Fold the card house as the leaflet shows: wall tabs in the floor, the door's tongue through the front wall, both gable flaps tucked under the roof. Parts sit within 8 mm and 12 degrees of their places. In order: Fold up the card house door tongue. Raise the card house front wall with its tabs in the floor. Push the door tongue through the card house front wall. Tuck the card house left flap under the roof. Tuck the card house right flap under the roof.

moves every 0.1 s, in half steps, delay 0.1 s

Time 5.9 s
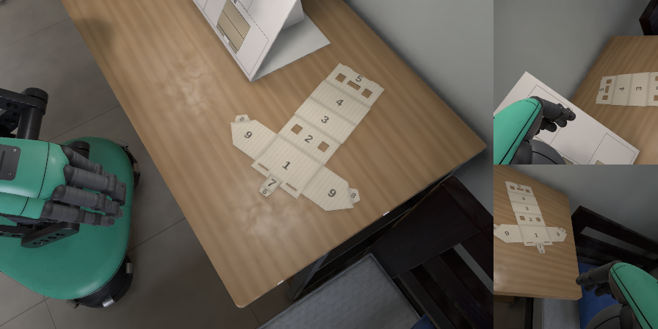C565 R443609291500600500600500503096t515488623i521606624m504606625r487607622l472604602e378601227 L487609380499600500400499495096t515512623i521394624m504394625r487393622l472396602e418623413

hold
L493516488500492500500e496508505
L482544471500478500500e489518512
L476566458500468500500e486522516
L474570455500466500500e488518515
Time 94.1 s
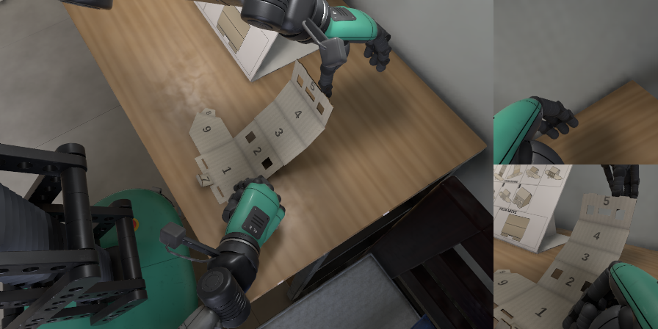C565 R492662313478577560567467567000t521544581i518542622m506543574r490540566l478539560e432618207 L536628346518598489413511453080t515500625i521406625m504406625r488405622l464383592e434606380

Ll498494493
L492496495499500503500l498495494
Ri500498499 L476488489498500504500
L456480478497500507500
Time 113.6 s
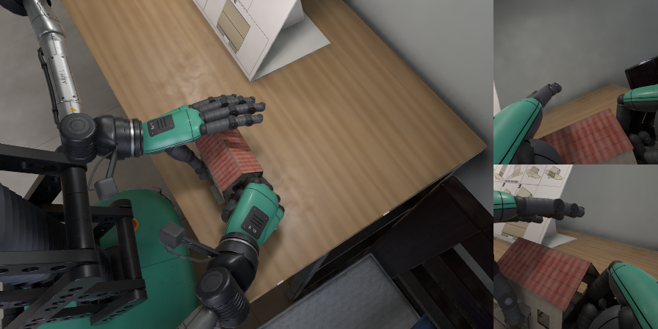C565 R492662313478577560567467567000t521544581i519540621m506543574r490540566l478539560e432618207 L485650324560580493425553460096t516502624i527357597m504347602r483355597l462377585e401619394

hold
hold
Ri500498499
Ri500497499
hold
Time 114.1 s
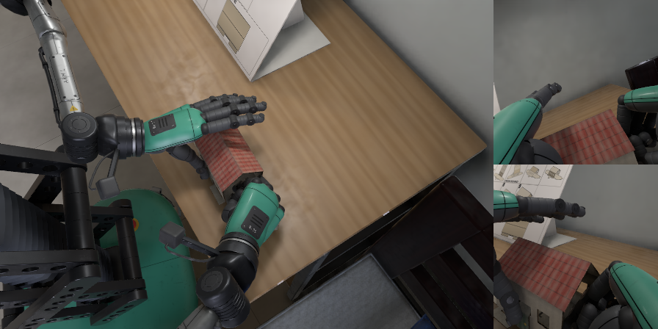C565 R492662313478577560567467567000t521544581i519540621m506543574r490540566l478539560e432618207 L485650324560580493425553460096t516502624i527357597m504347602r483355597l462377585e401619394

L503502501
Ri500498499
L504502502
Ri500499499
hold
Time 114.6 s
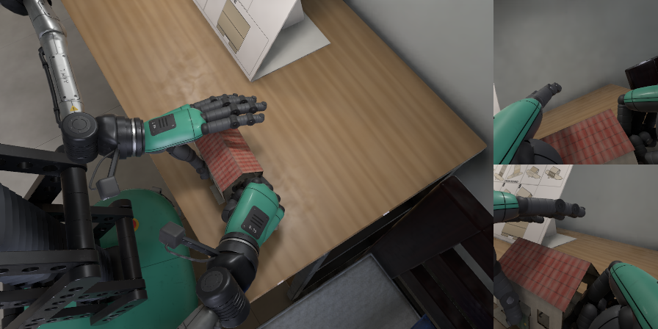C565 R492662313478577560567467567000t521544580i519540621m506543574r490540566l478539560e432618207 L485651324560580493425553460096t516502624i527357597m504347602r483355597l462377585e401619394

Ri499500500
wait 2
L506502501
Ri499500500
Ri499501500
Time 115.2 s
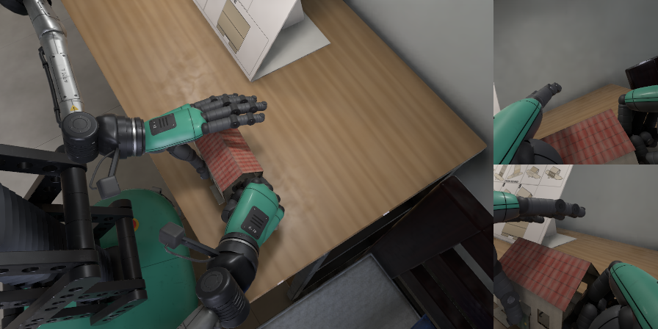C565 R492662313478577560567467567000t521544581i519540621m506543574r490540566l478539560e432618207 L485651324560580493425553460096t516503624i527357597m504347602r483355597l462377585e401619394

hold
Ri499501500
L503502501
L495502496
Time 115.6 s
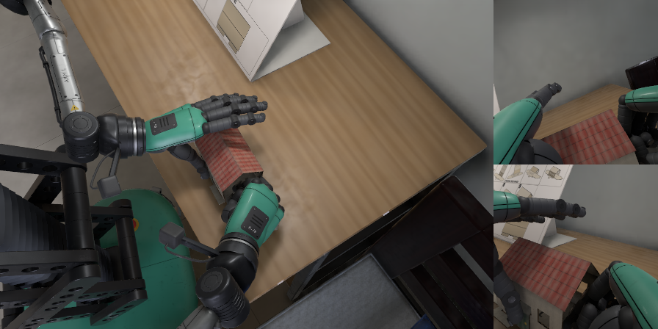C565 R492662313478577560567467567000t521544581i519541621m506543574r490540566l478539560e432618207 L485651324560580493425553460096t516503624i527357597m504347602r483355597l462377585e401619394

L487502491
L484502489
Ri499500500 L482502490
L485500491
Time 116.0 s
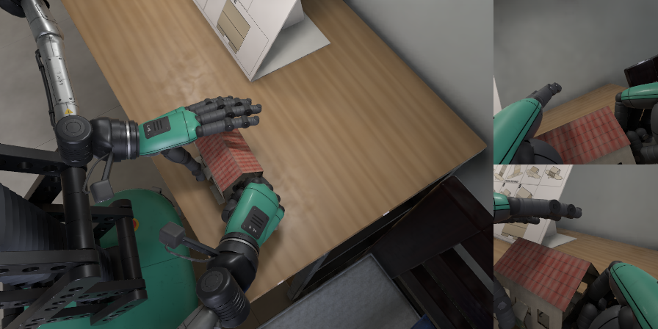C565 R492662313478577560567467567000t521544581i519540621m506543574r490540566l478539560e432618207 L482651322560580493425553460096t515501624i527357597m504347602r483355597l462377585e399620393

L487496491498500501500
L498488497495500508500
Ri499499500 L507480503492500517500
L517472508489500524500
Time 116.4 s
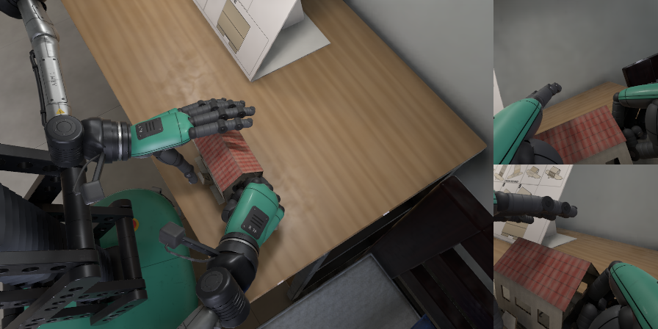C565 R492662313478577560567467567000t521544581i519540621m506543574r490540566l478539560e432618207 L481648322553584490421545458096t515501624i527357597m504347602r483355597l462377585e399619394

L523468509487500525500e522486512
L527470513486500526500e527484513
Ri499500500 L529476515486500526500e525484510
Ri499501500 L527486513487500525500
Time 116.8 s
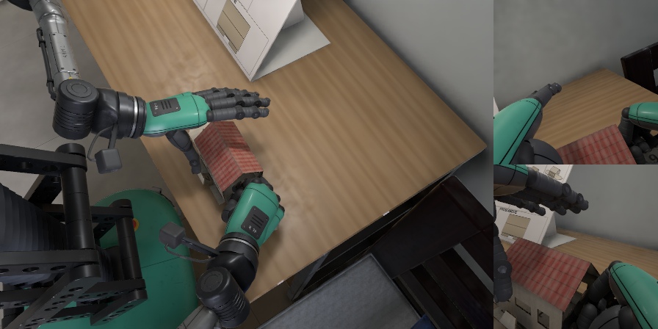C565 R492662313478577560567467567000t521544580i519540621m506543574r490540566l478539560e432618207 L485643324539590482416528454096t515501624i527357597m504347602r483355597l462377585e404617396

L524494511490500521500
Ri499502500 L514500508494500513500
L507500503
hold
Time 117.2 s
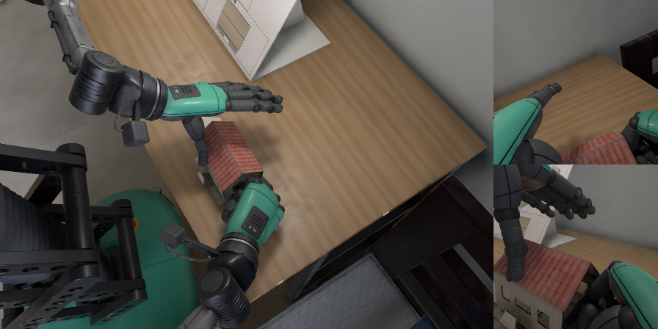C565 R492662313478577560567467567000t521544581i519541621m506543574r490540566l478539560e432618207 L487642325530593477413517453096t515501624i527357597m504347602r483355597l462377585e406615396

hold
Ri499501501 L503504501
Ri499500501 L504508500
Ri499499500 L504510500
L504508500
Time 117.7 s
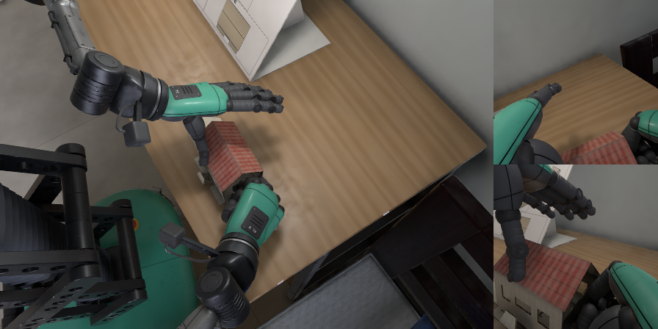C565 R492662313478577560567467567000t521544581i519540621m506543574r490540566l478539560e432618207 L487644325530593478413517453096t515501624i527357597m504347602r483355597l462377585e406615396

L503506501
hold
hold
L503500501
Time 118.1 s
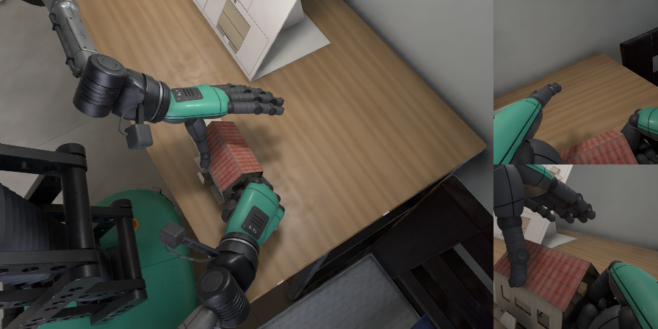C565 R492662313478577560567467567000t521544581i519540621m506543574r490540566l478539560e432618207 L488644325530593478413517453096t515501624i527357597m504347602r483355597l462377585e406616396

Ri499500500
L503504501
Ri499501500 L502508499
L502510499
L502512499
L503512501
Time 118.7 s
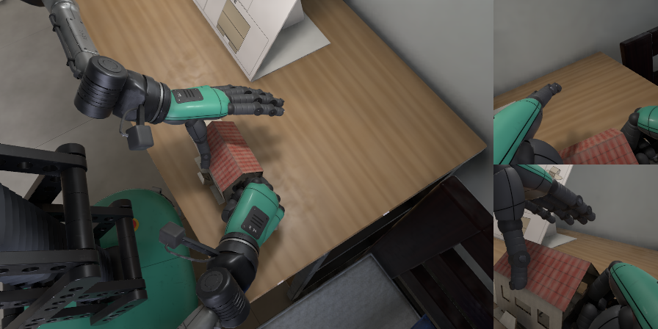C565 R492662313478577560567467567000t521544581i519541621m506543574r490540566l478539560e432618207 L488646325530593477413517453096t516501624i527357597m504347602r483355597l462377585e405616396

Ri499500500
Ri499499500
Ri500499500
Ri500499499
hold
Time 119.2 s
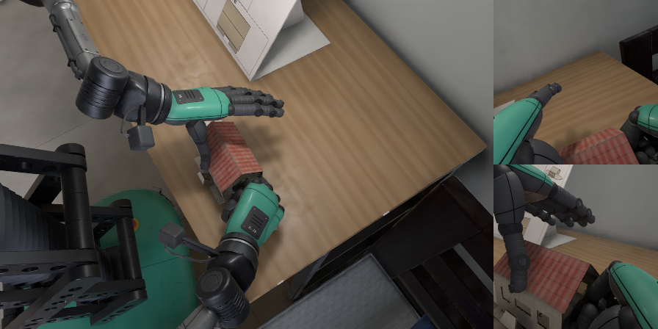C565 R492662313478577560567467567000t521544581i519540621m506543574r490540566l478539560e432618207 L488646325530593477413517453096t516502624i527357597m504347602r483355597l462377585e405616396

L502500499500500500500
L499496498502500499500
L495492496505500492500
Ri500498500 L485492491509500485500
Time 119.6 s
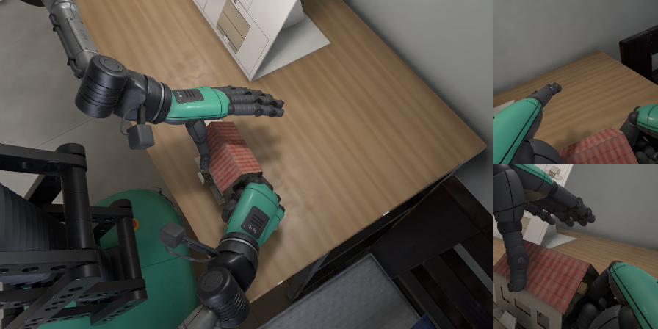C565 R492662313478577560567467567000t521544581i519540620m506543574r490540566l478539560e432618207 L487645325531593478413517454096t516501624i527357597m504347602r483355597l462377585e405616396

L478496488513500475500
Ri500497499 L474504486515500471500
L478510488517500470500
L484512489517500470500e489508493
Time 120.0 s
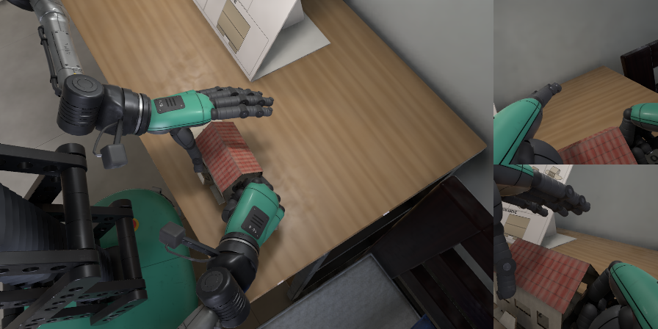C565 R492662313478577560567467567000t521544581i519540621m506543574r490540566l478539560e432618207 L483645323546588486418537456096t515501624i527357597m504347602r483355597l462377585e401618394

Ri500498499 L490510492515500471500
R500516496 L497506495508500483500
Ri500499499
hold
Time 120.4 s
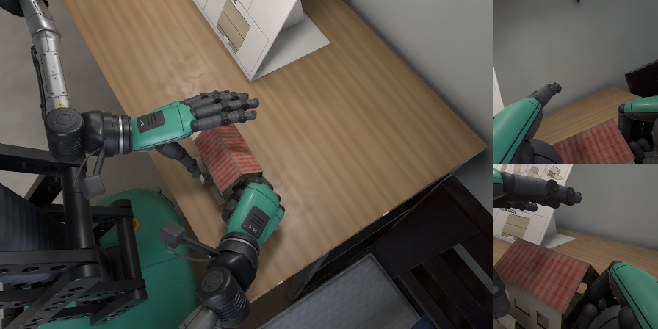C565 R492662313478577560567467567000t521544581i519539621m506543574r490540566l478539560e432618207 L482646322560580493425553460096t515501624i527357597m504347602r483355597l462377585e400619394

Ri500499500 L502502499500500500500
Ri500499500
hold
Ri500499499 L503500501
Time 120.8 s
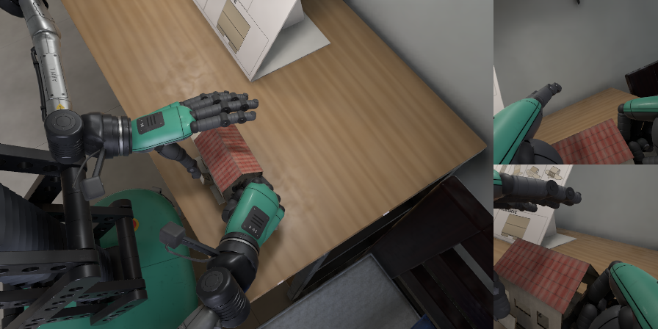C565 R492662313478577560567467567000t521544581i519540621m506543574r490540566l478539560e432618207 L482646322560580493425553460096t515501624i527357597m504347602r483355597l462377585e400619393

Ri499500500 L506506501
Ri499501500 L507510500
L507512500
Ri499502501 L504512500
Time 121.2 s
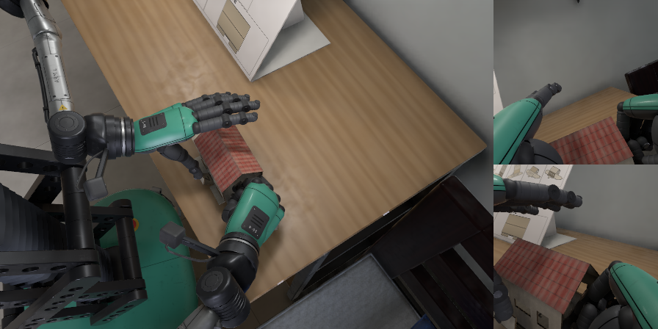C565 R492662313478577560567467567000t521544581i519540621m506543574r490540566l478539560e432618207 L482648322560580493425553460096t515501624i527357597m504347602r483355597l462377585e400619393

L503512501
L502512499
L502508499
Ri499502501
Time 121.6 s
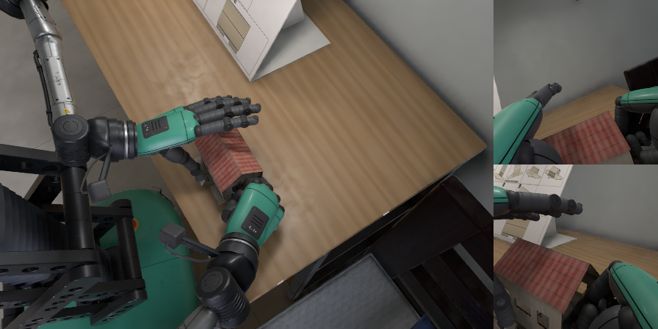C565 R492662313478577560567467567000t521544581i519540621m506543574r490540566l478539560e432618207 L482650322560580493425553460096t515501624i527357597m504347602r483355597l462377585e399620393

Ri499503501
hold
Ri498504501 L501502502
L501506502
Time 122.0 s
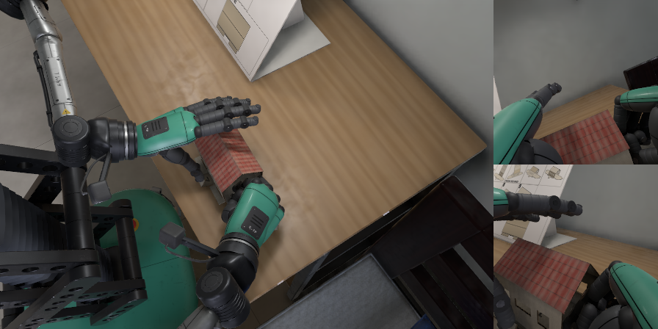C565 R492662313478577560567467567000t521544581i519541621m506543574r490540566l478539560e432618207 L482650322560580493425553460096t515501624i527357597m504347602r483355597l462377585e399620393

L500512500
L501514497
Ri499502501 L502514499
L502512499
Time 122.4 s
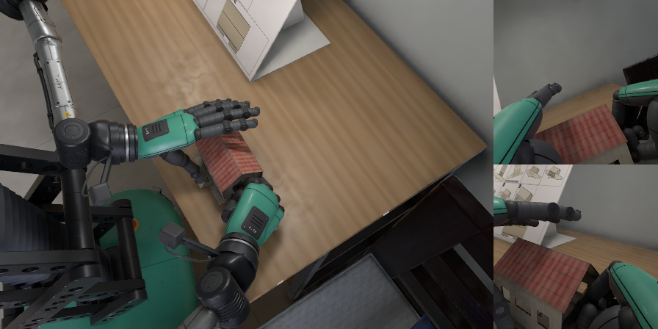C565 R492662313478577560567467567000t521544581i519541621m506543574r490540566l478539560e432618207 L482652322560580493425553460096t515501625i527357597m504347602r483355597l462377585e399620392

Ri499501501 L503512501
L503510501
Ri499501500 L503508501
hold
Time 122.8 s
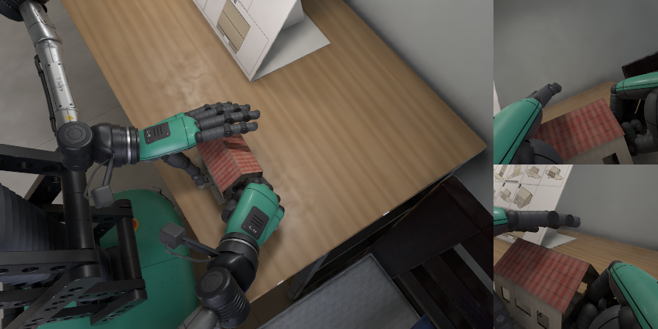C565 R492662313478577560567467567000t521544581i519541621m506543574r490540566l478539560e432618207 L482654322560580493425553460096t515500625i527357597m504347602r483355597l462377585e399620392

hold
L502496499
L500490500
Ri499500501 L499486498
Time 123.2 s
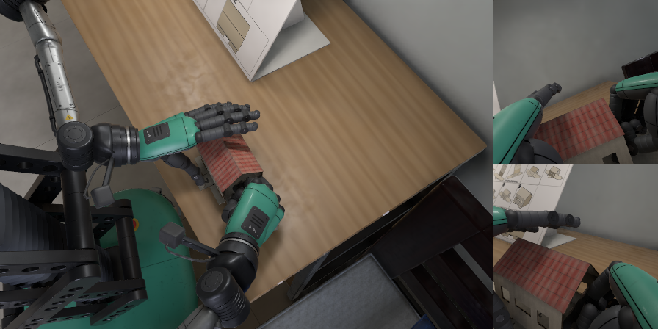C565 R492662313478577560567467567000t521544581i519541621m506543574r490540566l478539560e432618207 L482653322560580493425553460096t515500625i527357597m504347602r483355597l462377585e399620392

Ri499500500 L498484497
Ri500499500 L494484494
L491488494e504500500
L487496491e502500499
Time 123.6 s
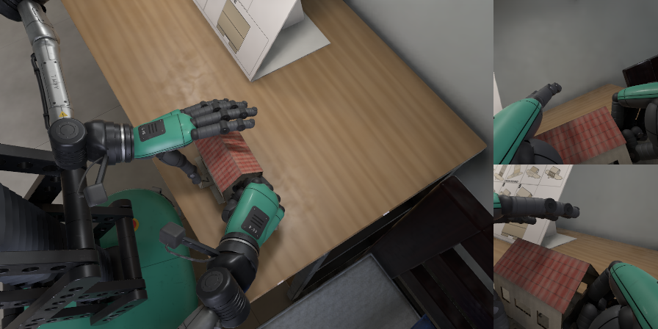C565 R492662313478577560567467567000t521544581i519540621m506543574r490540566l478539560e432618207 L480650321560580493425553460096t515500625i527357597m504347602r483355597l462377585e399620392

L485502491
L485508491
L489514493
Ri499501500 L495510496
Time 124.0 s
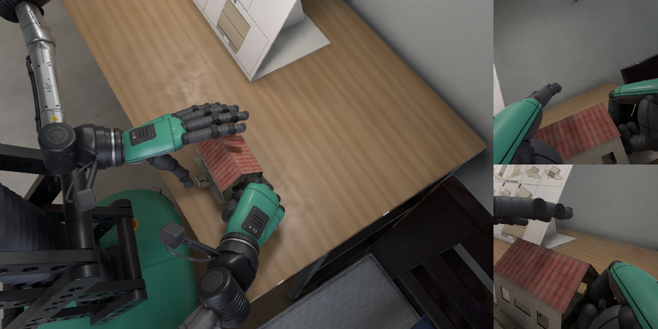C565 R492662313478577560567467567000t521544581i519540621m506543574r490540566l478539560e432618207 L477652319560580493425553460096t515500625i527357597m504347602r483355597l462377585e397621392

hold
Ri499501500
hold
L503502501
L506508501
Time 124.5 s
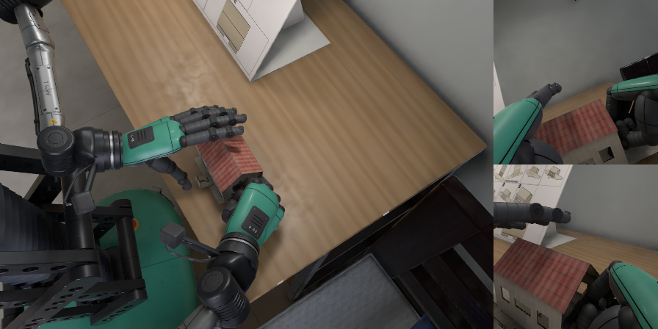C565 R492662313478577560567467567000t521544581i519540621m506543574r490540566l478539560e432618207 L477652319560580493425553460096t515500625i527357597m504347602r483355597l462377585e397621391

L507516503
L509514504
Ri500499500 L512510504
L512504504
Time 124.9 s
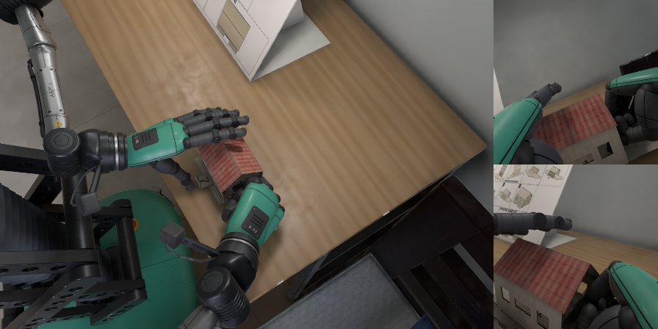C565 R492662313478577560567467567000t521544581i519540621m506543574r490540566l478539560e432618207 L478654320560580493425553460096t515500625i527357597m504347602r483355597l462377585e397621391

L510502505
hold
L506500501
L506496501
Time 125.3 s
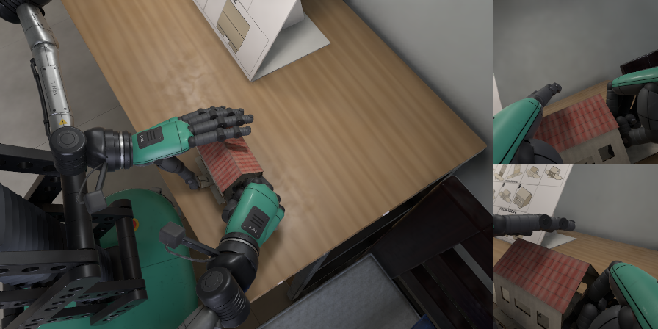C565 R492662313478577560567467567000t521544581i519540621m506543574r490540566l478539560e432618207 L480654320560580493425553460096t516501624i527357597m504347602r483355597l462377585e398621391

Ri499500500 L506494501
Ri499501500 L504494502
L507494503
L508492505
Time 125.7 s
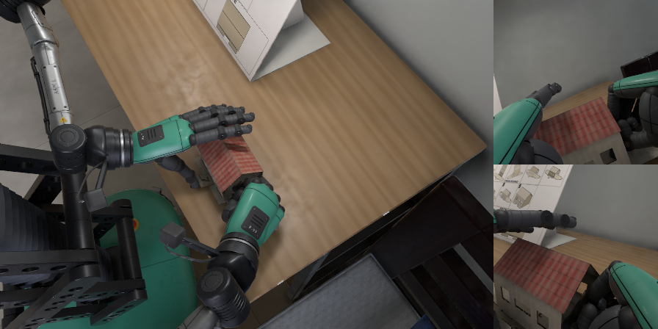C565 R492662313478577560567467567000t521544581i519540621m506543574r490540566l478539560e432618207 L480653321560580493425553460096t516502624i527357597m504347602r483355597l462377585e398621392

L509492504
L509492504
L511494502
L512496504
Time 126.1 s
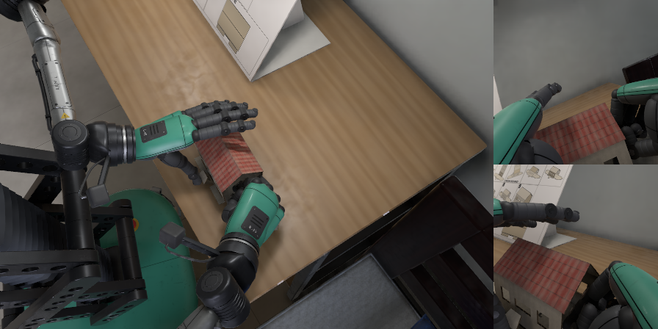C565 R492662313478577560567467567000t521544581i519540621m506543574r490540566l478539560e432618207 L482651322560580493425553460096t515501624i527357597m504347602r483355597l462377585e399620392

Ri499500500 L513496506
Ri500499500 L513498506e510494505
L510500505
L510500505
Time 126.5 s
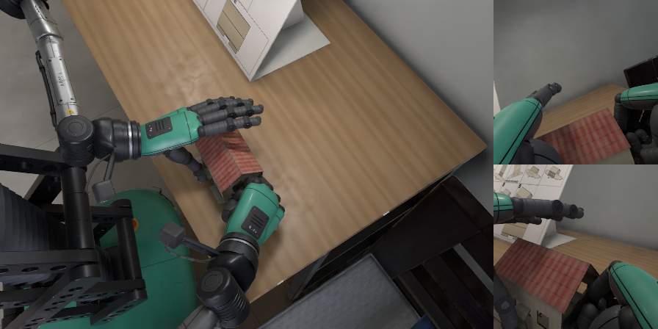C565 R492662313478577560567467567000t521544581i519540621m506543574r490540566l478539560e432618207 L484651323560580493425553460096t515501624i527357597m504347602r483355597l462377585e400619393

L509500504
hold
Ri499500500
Ri499501500
hold
Ri499501500 L498500501
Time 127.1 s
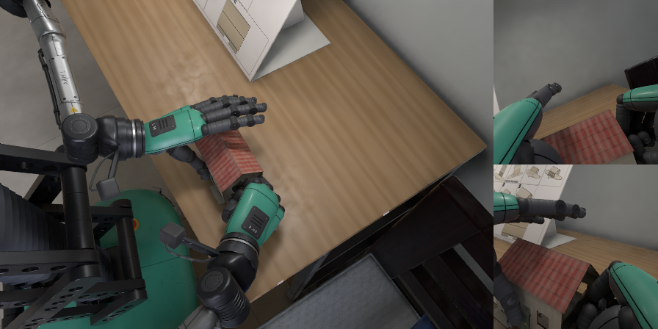C565 R492662313478577560567467567000t521544581i519540621m506543574r490540566l478539560e432618207 L485651323560580493425553460096t515501624i527357597m504347602r483355597l462377585e400619393

L485490507
L469480518
L460476542498492504500
L462476564496484509500
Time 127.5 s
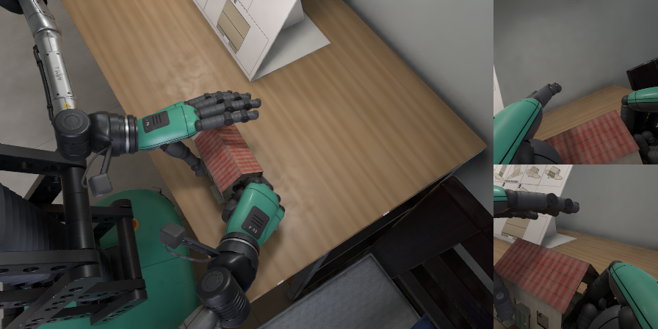C565 R492662313478577560567467567000t521544581i519540621m506543574r490540566l478539560e432618207 L480648326560580493425553460096t515501624i527357597m504347602r483355597l462377585e396617398

L474486564492476514500e478484526
Ri500499500 L487498551490470518500e494498506
L497506540490466521500e503510486
L498510534491466523500e506516480
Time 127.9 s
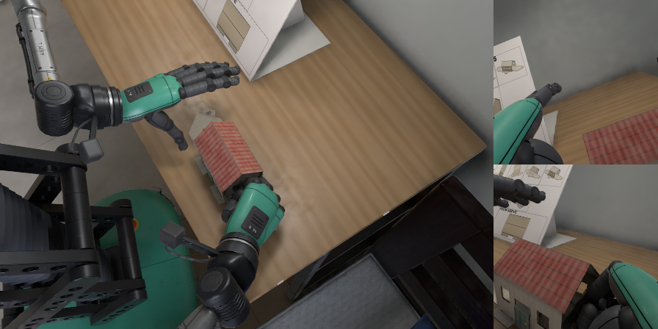C565 R492662313478577560567467567000t521544581i519540621m506543574r490540566l478539560e432618207 L475646338552585498429542443096t515501624i527357597m504347602r483355597l462377585e393616400

L500510533491466520500e507516477
L500510533491466520500e508516476
L501510532491466520500e511514476
Ri500501500 L500510531491468520500
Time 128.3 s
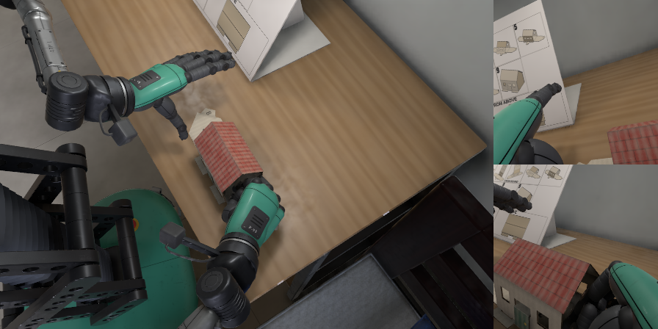C565 R492662313478577560567467567000t521544581i519540621m506543574r490540566l478539560e432618207 L474648346539592503440527424096t515501624i527357597m504347602r483355597l462377585e394619396

L500506519494480513500
Ri499501500 L503502508499492506500
L503500501
hold
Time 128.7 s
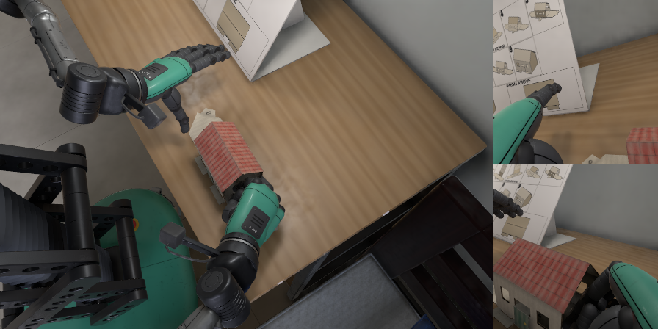C565 R492662313478577560567467567000t521544581i519540621m506543574r490540566l478539560e432618207 L473649349531595504449520417096t515501624i527357597m504347602r483355597l462377585e395620394

Ri499500500
Ri500499500 Lt500501500i498504505m500508508r500501502
Lt500504500i493516515m499544524r500519515l502507507
Lt500509499i490524519m500590509r503572520l507538519
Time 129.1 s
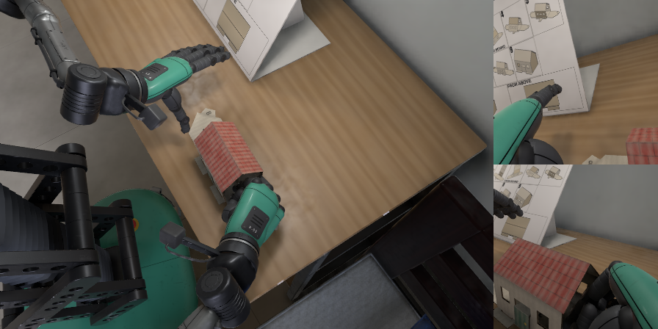C565 R492662313478577560567467567000t521544581i519540621m506543574r490540566l478539560e432618207 L473649349531595504448521417096t515502625i524363604m504363615r483361603l462379587e395620394

Lt500510498i491530519m502593469r507597484l515573502
Lt501508498i495522512m502557450r507573454l514571468
Lt501504499m502517465r504528452l508539458
Lt500502500
